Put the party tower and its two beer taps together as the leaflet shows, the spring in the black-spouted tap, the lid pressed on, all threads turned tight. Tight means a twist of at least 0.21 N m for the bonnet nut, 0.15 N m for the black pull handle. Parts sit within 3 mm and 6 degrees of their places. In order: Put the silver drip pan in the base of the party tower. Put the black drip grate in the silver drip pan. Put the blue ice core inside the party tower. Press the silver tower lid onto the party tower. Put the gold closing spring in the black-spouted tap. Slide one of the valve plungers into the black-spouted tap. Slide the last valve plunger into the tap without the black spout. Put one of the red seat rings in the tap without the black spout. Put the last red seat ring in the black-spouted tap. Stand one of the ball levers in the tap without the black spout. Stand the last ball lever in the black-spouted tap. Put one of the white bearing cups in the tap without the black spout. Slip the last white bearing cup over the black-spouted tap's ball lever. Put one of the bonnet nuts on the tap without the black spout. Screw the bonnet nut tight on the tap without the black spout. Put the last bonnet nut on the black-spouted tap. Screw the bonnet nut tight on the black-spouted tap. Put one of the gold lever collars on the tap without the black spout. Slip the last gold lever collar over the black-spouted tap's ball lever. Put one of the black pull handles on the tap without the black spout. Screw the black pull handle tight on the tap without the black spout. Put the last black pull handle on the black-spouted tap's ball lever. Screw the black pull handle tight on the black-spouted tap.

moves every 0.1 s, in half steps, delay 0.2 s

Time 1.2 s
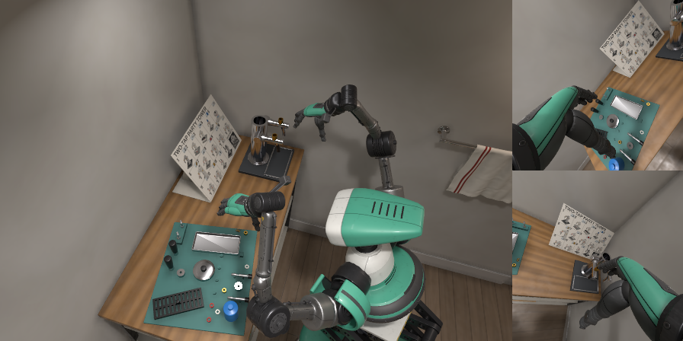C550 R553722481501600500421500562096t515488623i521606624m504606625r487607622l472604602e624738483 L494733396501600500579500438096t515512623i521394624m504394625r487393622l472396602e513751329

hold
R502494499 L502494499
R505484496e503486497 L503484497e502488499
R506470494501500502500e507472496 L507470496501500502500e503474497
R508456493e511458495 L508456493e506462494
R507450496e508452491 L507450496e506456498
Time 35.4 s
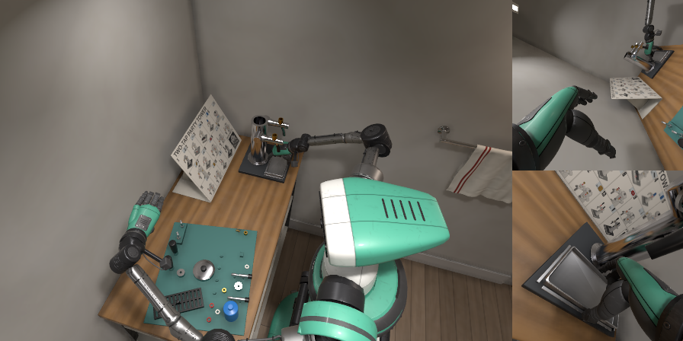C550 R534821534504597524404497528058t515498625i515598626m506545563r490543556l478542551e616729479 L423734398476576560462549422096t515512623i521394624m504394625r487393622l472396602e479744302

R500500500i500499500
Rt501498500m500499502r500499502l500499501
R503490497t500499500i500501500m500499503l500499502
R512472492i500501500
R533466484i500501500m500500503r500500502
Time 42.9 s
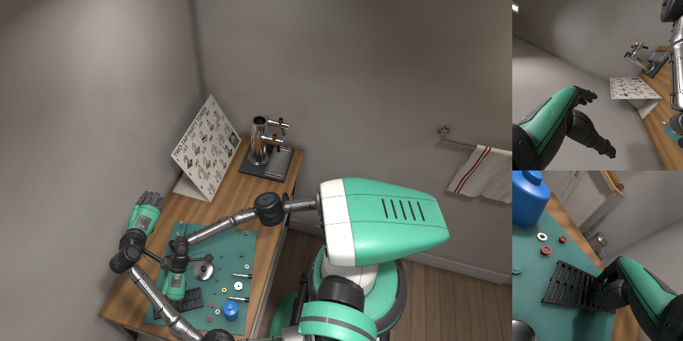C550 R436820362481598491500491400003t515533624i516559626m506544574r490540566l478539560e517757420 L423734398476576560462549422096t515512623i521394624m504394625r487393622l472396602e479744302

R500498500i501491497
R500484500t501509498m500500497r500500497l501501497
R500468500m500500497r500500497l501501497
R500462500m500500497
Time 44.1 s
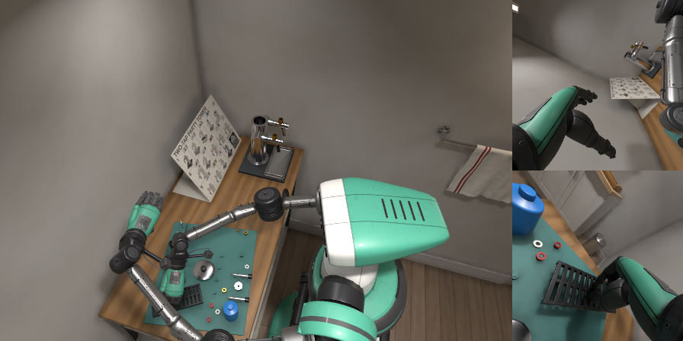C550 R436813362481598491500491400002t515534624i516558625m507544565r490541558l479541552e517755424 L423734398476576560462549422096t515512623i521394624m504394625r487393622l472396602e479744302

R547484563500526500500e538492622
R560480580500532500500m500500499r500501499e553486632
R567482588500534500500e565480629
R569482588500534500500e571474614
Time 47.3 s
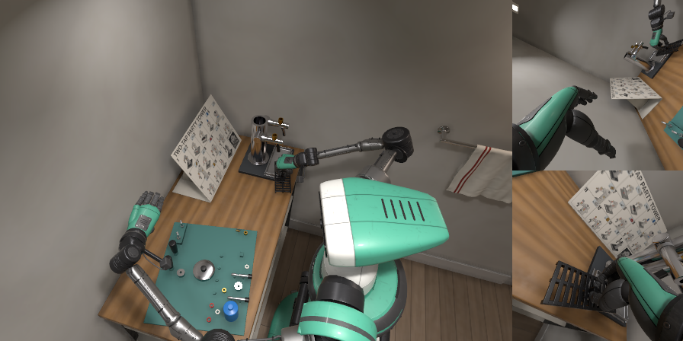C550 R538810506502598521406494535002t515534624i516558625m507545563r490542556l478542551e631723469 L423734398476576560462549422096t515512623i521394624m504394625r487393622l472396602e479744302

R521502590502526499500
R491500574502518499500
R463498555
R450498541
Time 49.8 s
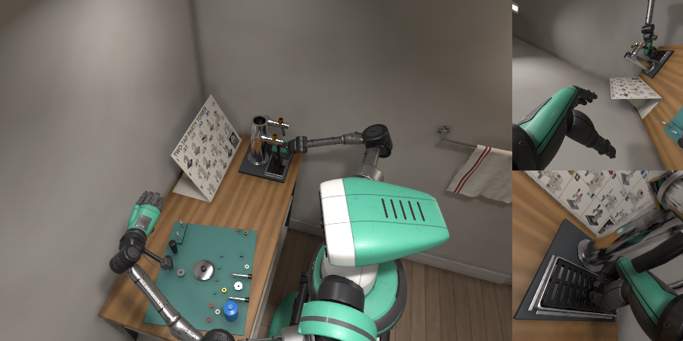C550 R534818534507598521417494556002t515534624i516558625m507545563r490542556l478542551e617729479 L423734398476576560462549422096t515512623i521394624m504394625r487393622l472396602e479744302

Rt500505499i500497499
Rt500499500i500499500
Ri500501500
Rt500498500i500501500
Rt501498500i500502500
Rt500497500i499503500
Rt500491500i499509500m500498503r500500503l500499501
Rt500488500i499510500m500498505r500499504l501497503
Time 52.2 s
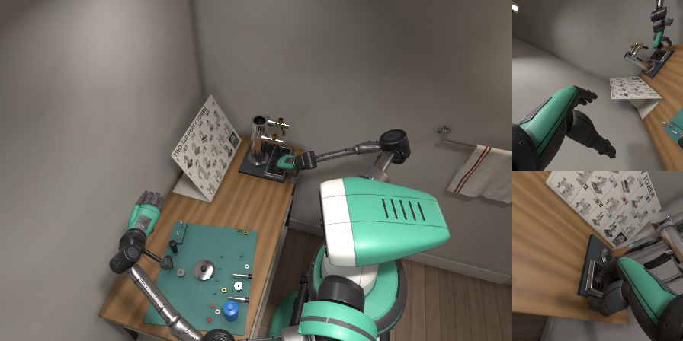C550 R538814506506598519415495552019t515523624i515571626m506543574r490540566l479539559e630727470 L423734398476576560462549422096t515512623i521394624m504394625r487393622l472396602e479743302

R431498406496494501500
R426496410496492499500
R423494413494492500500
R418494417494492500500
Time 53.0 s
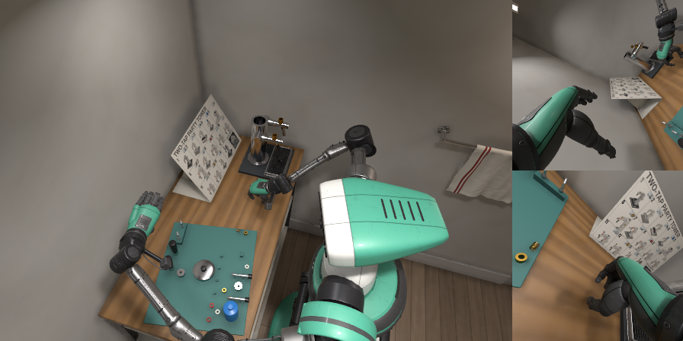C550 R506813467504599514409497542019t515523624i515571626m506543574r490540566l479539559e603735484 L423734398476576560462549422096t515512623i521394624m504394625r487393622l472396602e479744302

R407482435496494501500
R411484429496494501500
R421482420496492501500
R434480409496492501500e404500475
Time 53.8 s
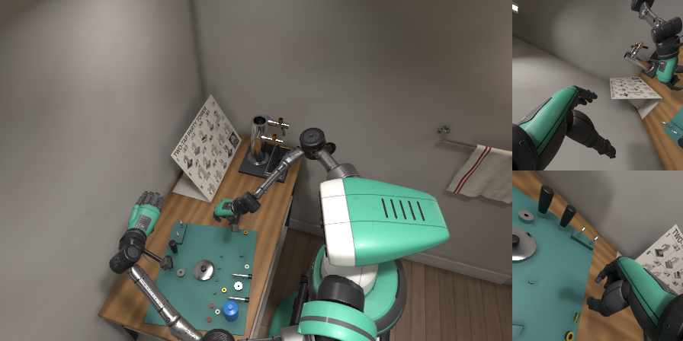C550 R475807437502600509406499533019t515523624i515571626m506543574r490540566l479539559e559737481 L423734398476576560462549422096t515512623i521394624m504394625r487393622l472396602e479744302

R502486384496492501500e432504456
R508488384496492501500e433500452
R513488385496492501500
R519490385496492499500
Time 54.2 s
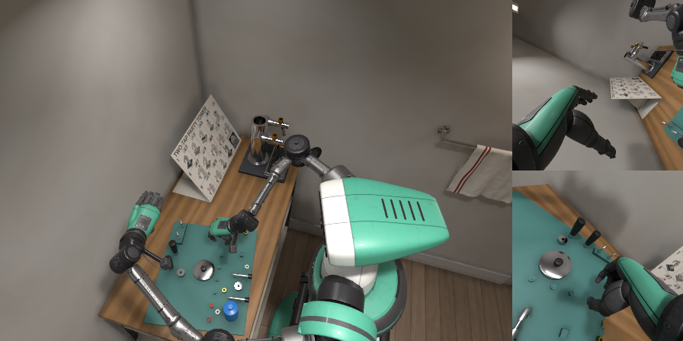C550 R472804414501600507404499528019t515523624i515571626m506543574r490540566l479539559e544738473 L423734398476576560462549422096t515512623i521394624m504394625r487393622l472396602e479744302

R523490386496492499500
R528490387496492501500e445508436
R530490388496492501500e447506430
R533490389496492499500e452508425
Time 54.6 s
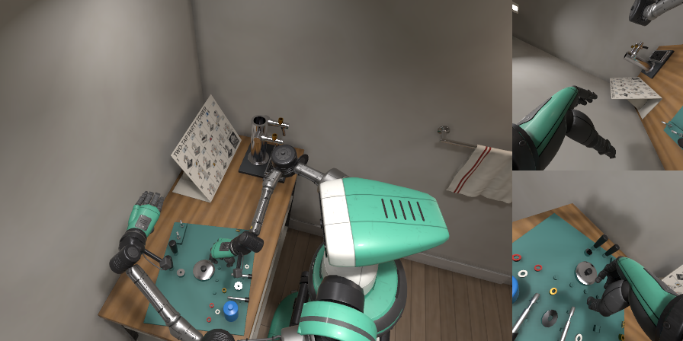C550 R476801387501600504402500522019t515523624i515571626m506543574r490540566l479539559e531740462 L423734398476576560462549422096t515512623i521394624m504394625r487393622l472396602e479744302

R536492393496494499500e457510423
R537492396496494499500e461510422
R530492413496494501500
R522496441
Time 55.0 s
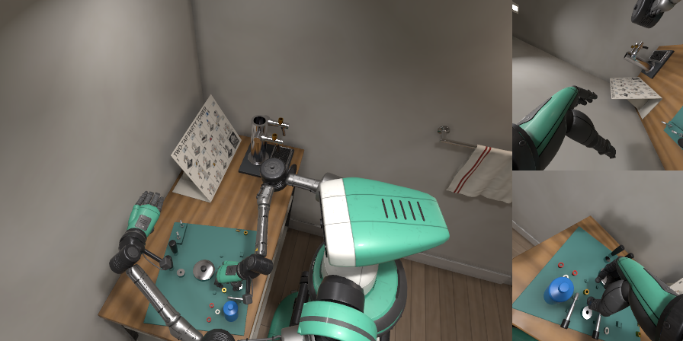C550 R482800367500600502402500517019t515523624i515571626m506543574r490540566l479539559e521741446 L423734398476576560462549422096t515512623i521394624m504394625r487393622l472396602e479744302

R513496467498496501500
R507498483
hold
R501500497
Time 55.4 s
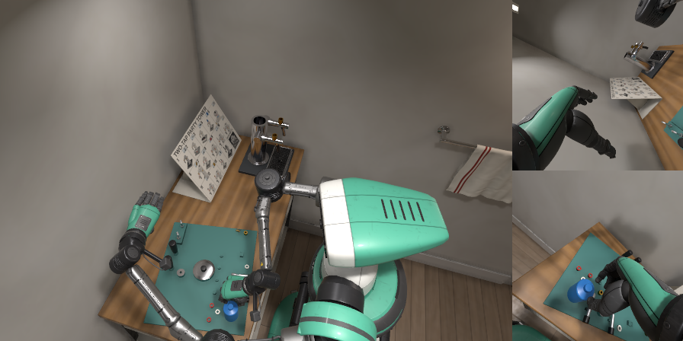C550 R487799353500600500401500514019t515523624i515571626m506543574r490540566l479539559e516743436 L423734398476576560462549422096t515512623i521394624m504394625r487393622l472396602e479744302

hold
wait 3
R492514500
R484528503
R488536502
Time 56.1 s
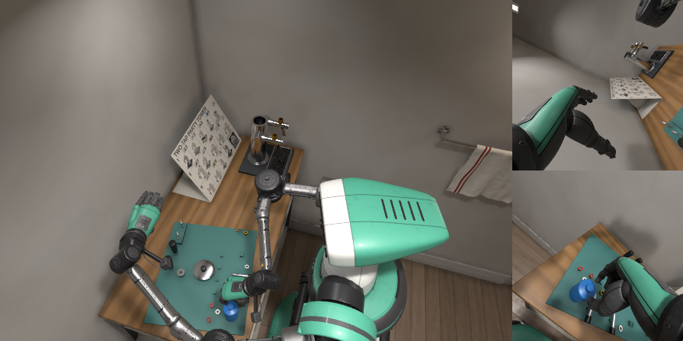C550 R487799353500600500401500514019t515523624i515571626m506543574r490540566l479539559e516743435 L423734398476576560462549422096t515512623i521394624m504394625r487393622l472396602e479744302

R494530502
R500518500
hold
R500500500
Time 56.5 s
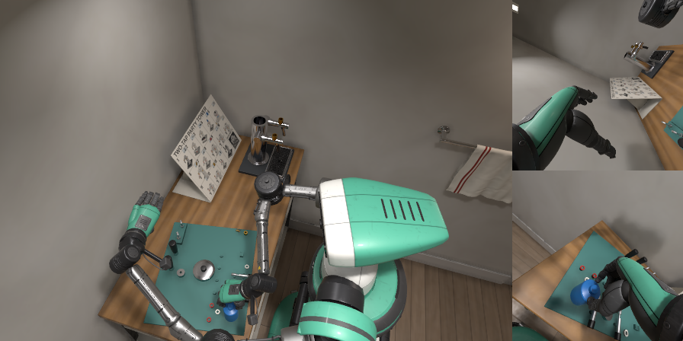C550 R485805353500600500401500513019t515523624i515571626m506543574r490540566l479539559e517746435 L423734398476576560462549422096t515512623i521394624m504394625r487393622l472396602e479744302

hold
Rt499502500i500496500
Rt499504500i500493500
Rt500504500
Rt500504500i500493500
Rt500504500i501493500
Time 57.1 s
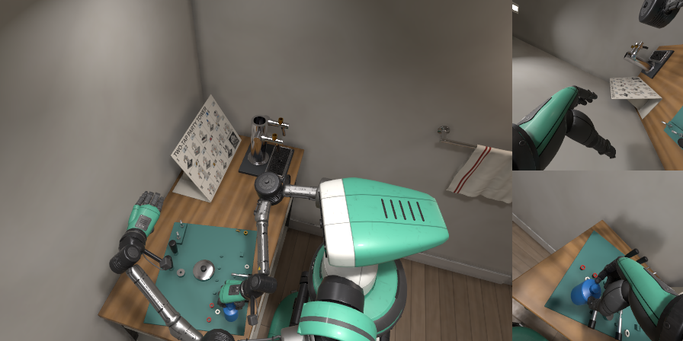C550 R485806353500600500401500514017t515524624i515569626m506543574r490540566l479539559e517746435 L423734398476576560462549422096t515512623i521394624m504394625r487393622l472396602e479744302

Rt500504500i501493500
Rt500504500i500499499
Rt500502500i500495499
Rt501507498i502490497m500500499r500500499l500500499
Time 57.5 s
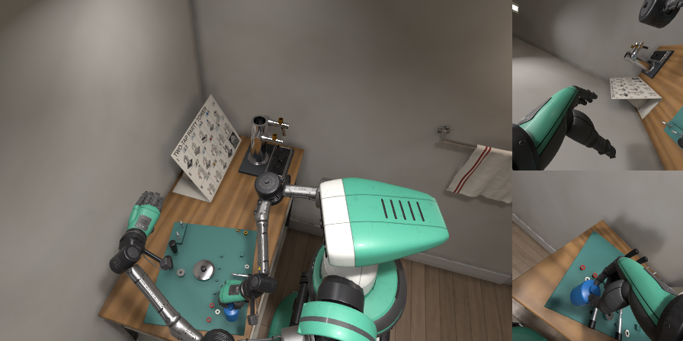C550 R485806353500600500401500514008t515529624i516561626m506543574r490540566l479539559e517746435 L423734398476576560462549422096t515512623i521394624m504394625r487393622l472396602e479744302

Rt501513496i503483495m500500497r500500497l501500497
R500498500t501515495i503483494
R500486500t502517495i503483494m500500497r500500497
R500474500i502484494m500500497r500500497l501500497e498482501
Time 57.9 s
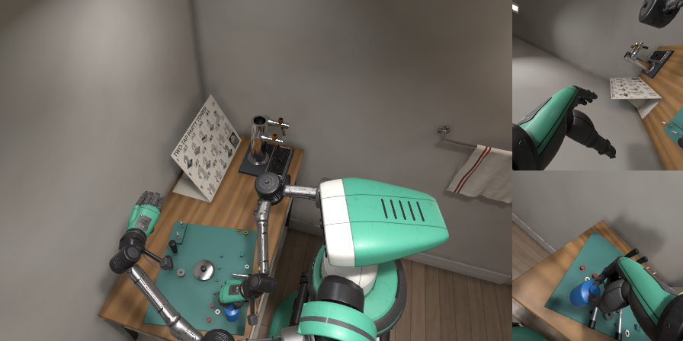C550 R485806353500600500401500514006t515529624i516559626m506543573r490540565l479539558e517746435 L423734398476576560462549422096t515512623i521394624m504394625r487393622l472396602e479744302

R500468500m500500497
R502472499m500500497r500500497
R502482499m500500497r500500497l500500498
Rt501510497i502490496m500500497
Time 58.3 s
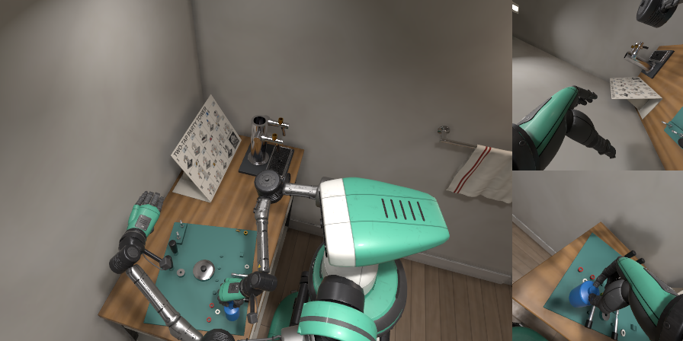C550 R484801353500600500401500513005t515530624i516558626m506543569r490540561l479539555e517744435 L423734398476576560462549422096t515512623i521394624m504394625r487393622l472396602e479743302

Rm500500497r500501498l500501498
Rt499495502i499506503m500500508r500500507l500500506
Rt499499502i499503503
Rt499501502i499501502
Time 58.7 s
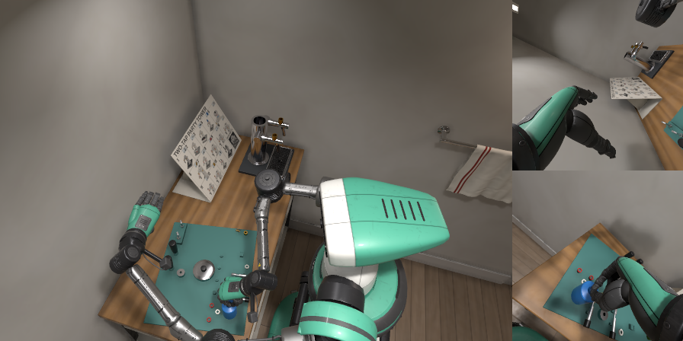C550 R485800353500600500401500514000t516538622i518549623m506543565r491540558l479540553e516743435 L423734398476576560462549422096t515512623i521394624m504394625r487393622l472396602e479744302

Rt500500501i500500501l500500502
R504498499t500494500i499511499l500500501
R510494499t500488500i498519501
R514494498t500487500i498517499
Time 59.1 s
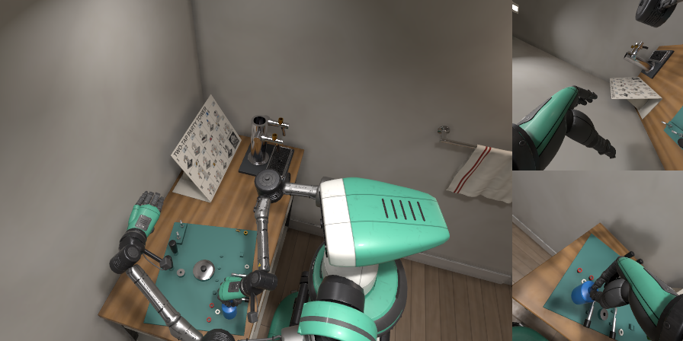C550 R485800353500600500401500514000t515537625i517552626m506543574r491540566l479539559e516743435 L423734398476576560462549422096t515512623i521394624m504394625r487393622l472396602e479744302

R512494498
R508496498t500496500i500503499
R506496498
hold
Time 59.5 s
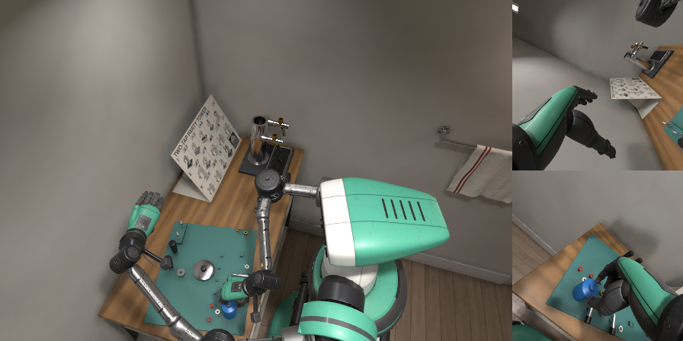C550 R487799353500600500401500514018t515524625i515570625m506544574r491540566l479539560e516743435 L423734398476576560462549422096t515512623i521394624m504394625r487393622l472396602e479744302

hold
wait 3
R490508507
R479516513
R478524515
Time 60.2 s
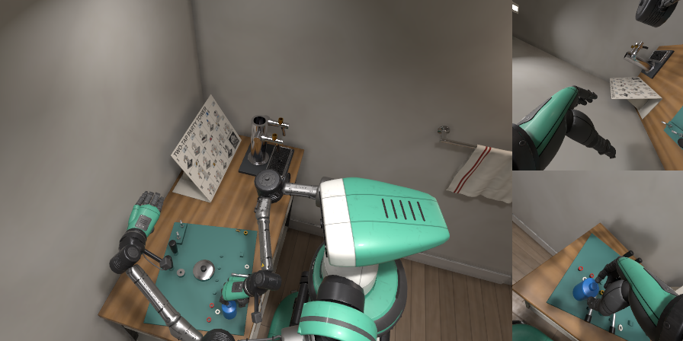C550 R487798352500600500401500513018t515523625i515570625m506544574r491540566l479539560e516743435 L423734398476576560462549422096t515512623i521394624m504394625r487393622l472396602e479744302

R484526509
R491526505
R498522501
hold
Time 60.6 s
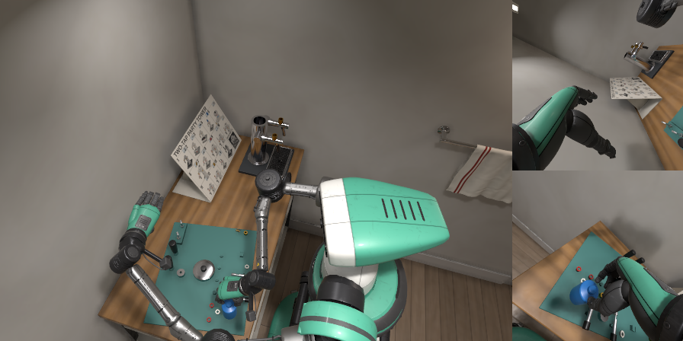C550 R483803355500600500401500514018t515523625i515570625m506544574r491540566l479539560e517745437 L423734398476576560462549422096t515512623i521394624m504394625r487393622l472396602e479744302

R501504502
hold
hold
Rt500505500i500498500
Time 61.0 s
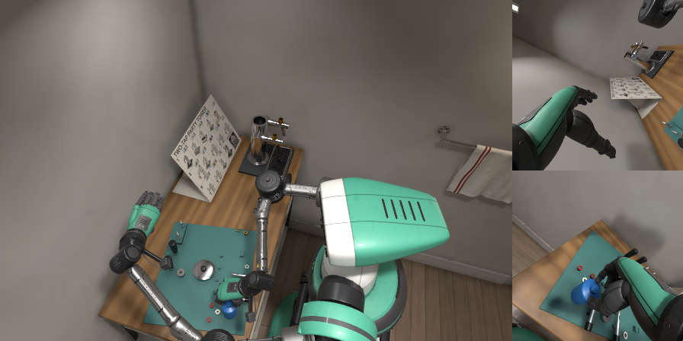C550 R483806355500600500401500514018t515523625i515570625m506544574r491540566l479539560e518746437 L423734398476576560462549422096t515512623i521394624m504394625r487393622l472396602e479744302

Rt500507500i500496500
Ri500496500
Rt500506500i500496500
Rt500505500i500496500
Rt500505500i500496500
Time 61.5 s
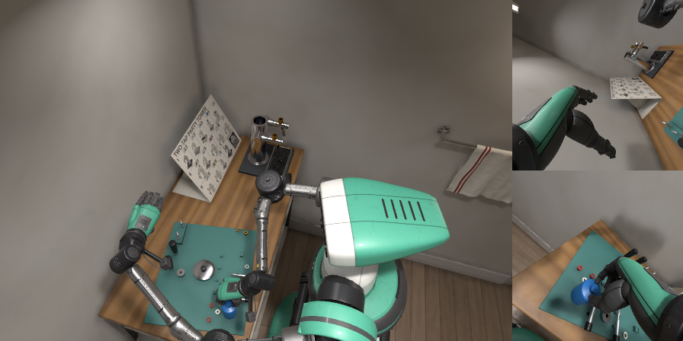C550 R483806355500600500401500513012t515528625i515568625m506543574r491540566l479539560e518746437 L423734398476576560462549422096t515512623i521394624m504394625r487393622l472396602e479744302

Rt500500499i500496500
Rt500502499i500499500
Rt501508497i501494498m500500499r499501499l500500499
Rt502515496i502489496m500500497r500500497l500500497
R500496500t501517495i502485495l501500497
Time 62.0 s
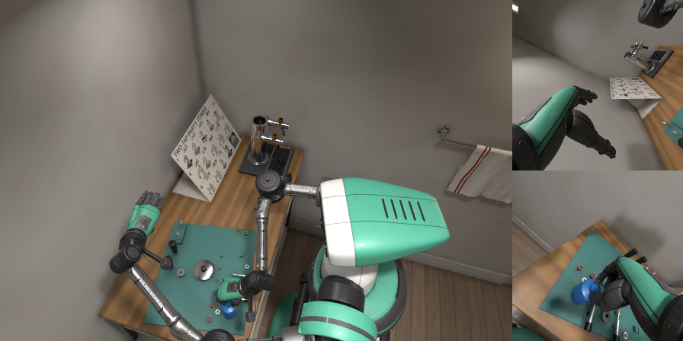C550 R483806355500600500401500514006t515532624i515563626m506543574r491540566l479539560e518746437 L423734398476576560462549422096t515512623i521394624m504394625r487393622l472396602e479744302

R500486500t501516495m500500497r500500497
R499474498t501515495m500500497r500500497l501501498e496482499
R502468499m500500497l501500498
R502472499m500500497r500500497l500500498
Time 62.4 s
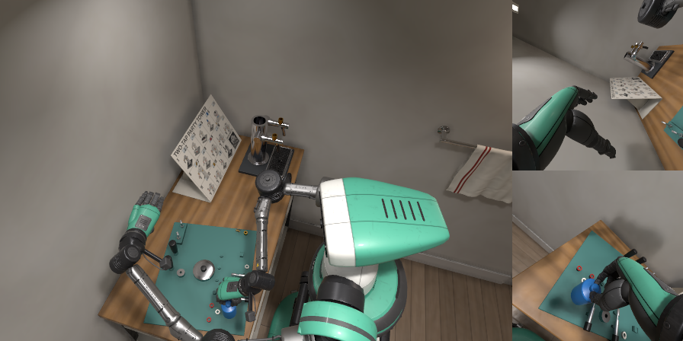C550 R483804355500600500401500514004t515534624i515563625m506544571r490540562l479539557e518746437 L423734398476576560462549422096t515512623i521394624m504394625r487393622l472396602e479744302

R502482499m500500497r500500497l500500498
hold
Rm500500497r500501498l500501498
R500498500
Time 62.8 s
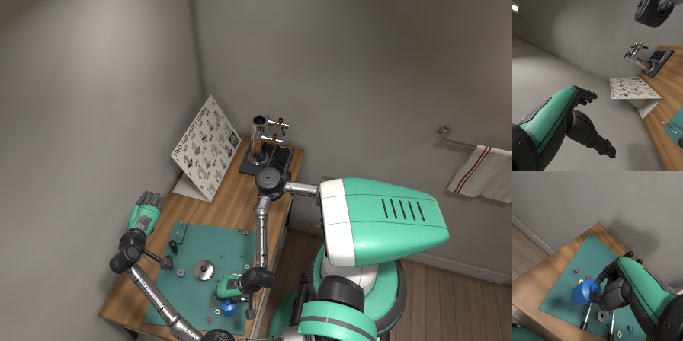C550 R483800355500600500401500514004t515534624i515563625m507544568r491540560l479539554e517743437 L423734398476576560462549422096t515512623i521394624m504394625r487393622l472396602e479744302

R499496504m500500497r499501498l500501498
R498490521
R495482545
R493470573m500501499r500502499l500501499
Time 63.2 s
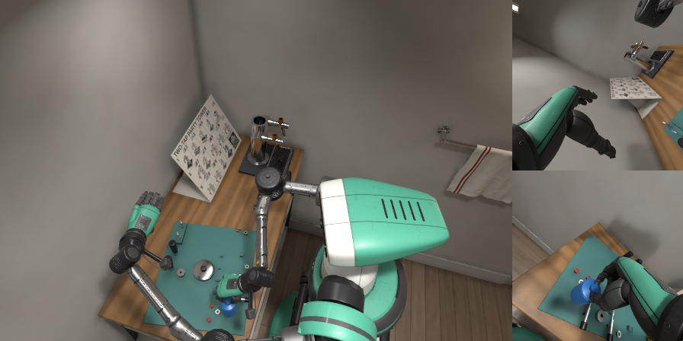C550 R483799356500600500401500513004t515534624i515563625m507544564r490541557l479541552e517743437 L423734398476576560462549422096t515512623i521394624m504394625r487393622l472396602e479744302

R493462594e541472586
R495458604e554466592
R498456607e564468591
R500454607e573472588
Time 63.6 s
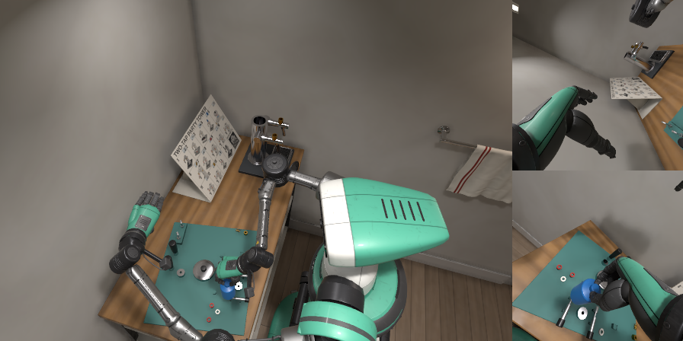C550 R482793371500600500401500514004t515534624i515563625m507545563r490542556l478542551e523740450 L423734398476576560462549422096t515512623i521394624m504394625r487393622l472396602e479744302

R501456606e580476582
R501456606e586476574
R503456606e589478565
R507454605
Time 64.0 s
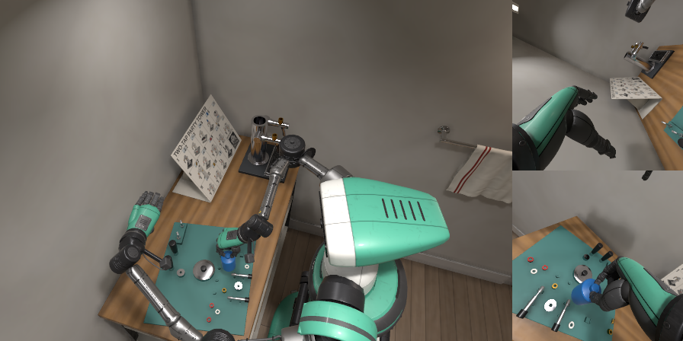C550 R482785393500600499401500513004t515534624i515563625m507545563r490542556l478542551e537734468 L423734398476576560462549422096t515512623i521394624m504394625r487393622l472396602e480744302

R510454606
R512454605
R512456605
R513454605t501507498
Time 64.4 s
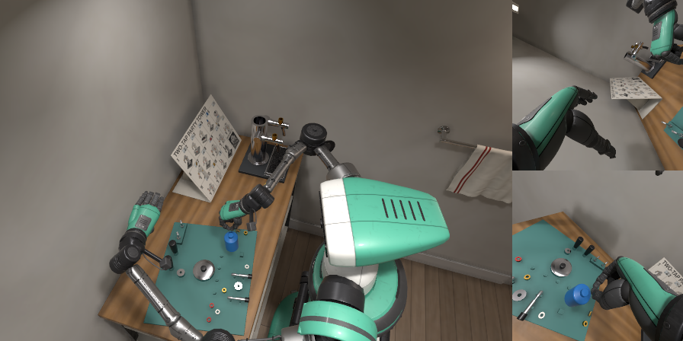C550 R483775415500600500401500513000t516543621i517554623m507545563r490542556l478542551e557730480 L423734398476576560462549422096t515512623i521394624m504394625r487393622l472396602e479744302

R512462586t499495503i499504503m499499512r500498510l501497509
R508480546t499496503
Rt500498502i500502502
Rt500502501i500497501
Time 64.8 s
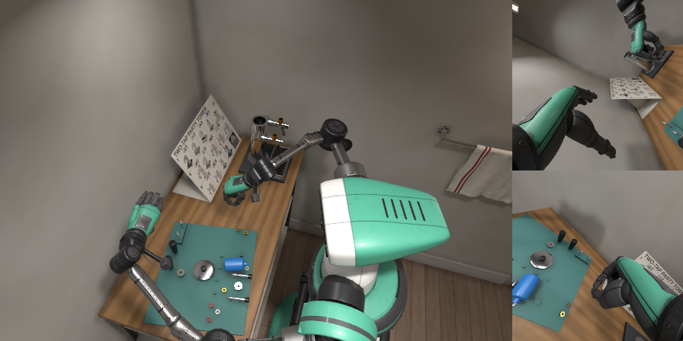C550 R486767434500600499401500513000t515541623i516556624m506543568r490541561l479540555e575729485 L423734398476576560462549422096t515512623i521394624m504394625r487393622l472396602e479744302

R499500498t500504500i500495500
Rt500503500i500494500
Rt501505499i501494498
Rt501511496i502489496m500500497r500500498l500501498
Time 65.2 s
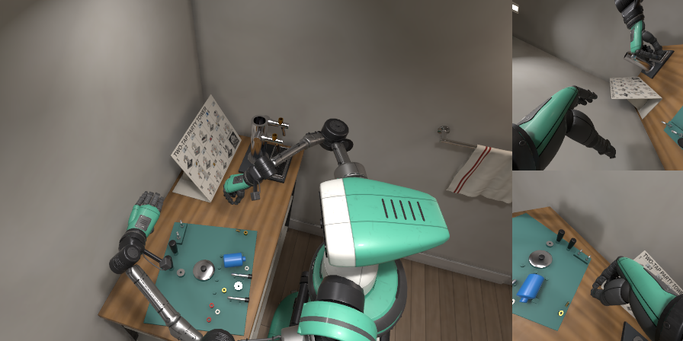C550 R486767434500600500401500513000t515541625i516555626m506544574r490540566l479539560e577729485 L423734398476576560462549422096t515512623i521394624m504394625r487393622l472396602e479744302

Rt501510497i502491497r500500497l501500497
Rt501505498i501495498m501500497l501500497
R499502498500496500500t500502499i500497499l501500499
R501510496501488502500t500493500i499505500m500500501r500500501l500500501
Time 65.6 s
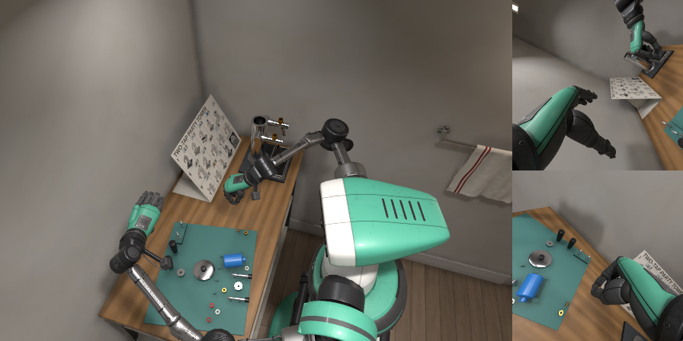C550 R486767434500600500401500513000t515543624i517553626m506544572r490541564l479539557e577729485 L423734398476576560462549422096t515512623i521394624m504394625r487393622l472396602e479744302

R501520491503480503500t500483500i499515500m500500502r500500502
R504528484506470505500t500480500i499518500m500500503l500500502
R504532480506464506500t500485500i499514500m500500502r500500502
R506534477506460506500
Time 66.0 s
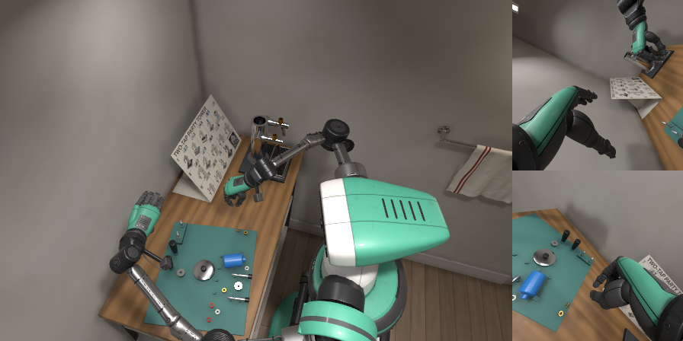C550 R486770433499600501400498503005t515533624i516562626m506544573r490540564l479539558e578729485 L423734398476576560462549422096t515512623i521394624m504394625r487393622l472396602e479744302

R506534477506460505500l500500501
R507534475506460505500
R507534477504462505500
R507534477504462507500
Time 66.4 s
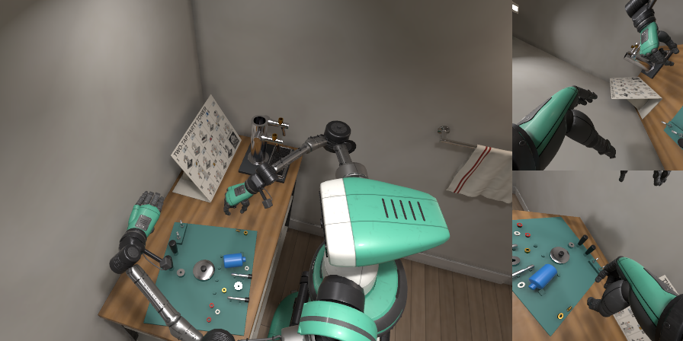C550 R487776429495600504402496479020t515522624i515572626m506544574r490540566l479539559e580732486 L423734398476576560462549422096t515512623i521394624m504394625r487393622l472396602e479744302

R507534477506460506500
R507534475506460506500
R507534477506460505500
R507532477506462505500
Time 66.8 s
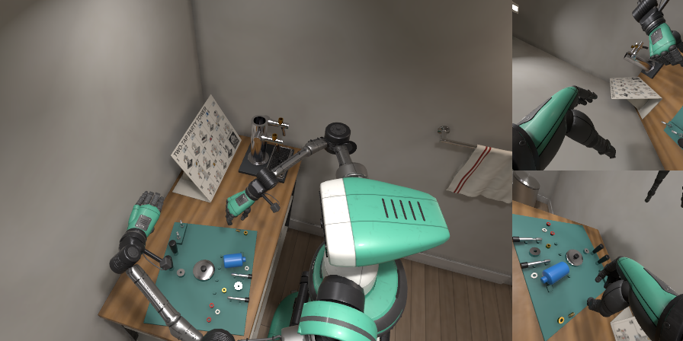C550 R488784424488599506414493449021t515522624i515572626m506544574r490540566l479539560e581734486 L423734398476576560462549422096t515512623i521394624m504394625r487393622l472396602e479744302

R509532476506462505500
R511532476504460507500
R511534476506460506500e489504499
R510534478506460506500e485502498
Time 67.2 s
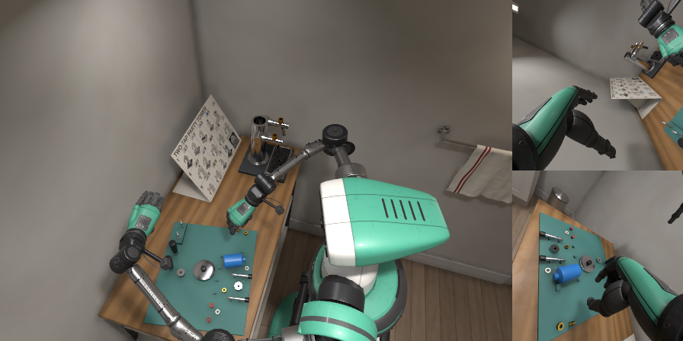C550 R489790419484599506429493430021t515522624i515572626m506544574r490540566l479539560e580736485 L423734398476576560462549422096t515512623i521394624m504394625r487393622l472396602e479744302

R510532478506460505500
R512532477506460505500
R514532477506462505500
R516532476506462506500
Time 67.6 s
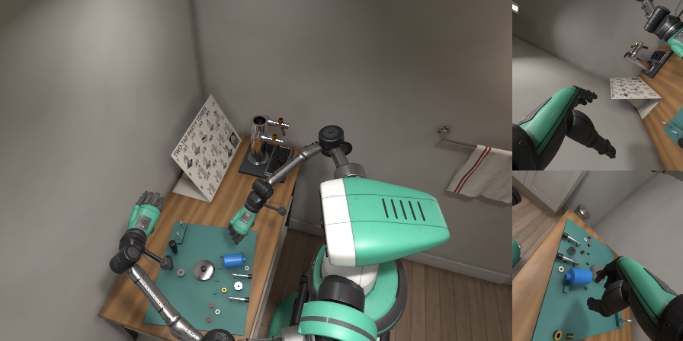C550 R491798414478597504455493411021t515522624i515572626m506544574r490540566l479539560e577737485 L423734398476576560462549422096t515512623i521394624m504394625r487393622l472396602e479744302

R516532478506460506500
R516532478506460505500
R516530478506462505500
R519528480506464505500
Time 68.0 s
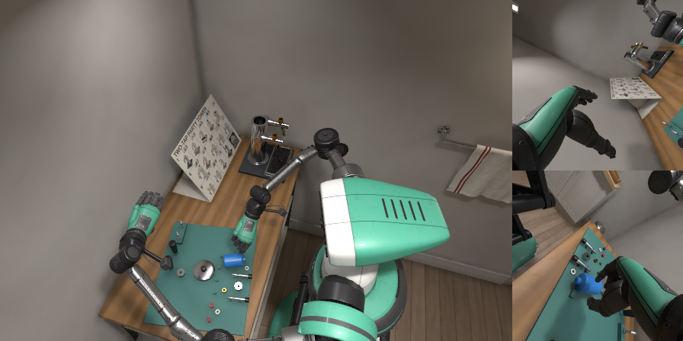C550 R494804409473596501482496402021t515522624i515572626m506544574r490540566l479539560e573740484 L423734398476576560462549422096t515512623i521394624m504394625r487393622l472396602e479744302

R518522484506468505500
R514514490503476503500
R508508493503486501500
R505504496501494502500
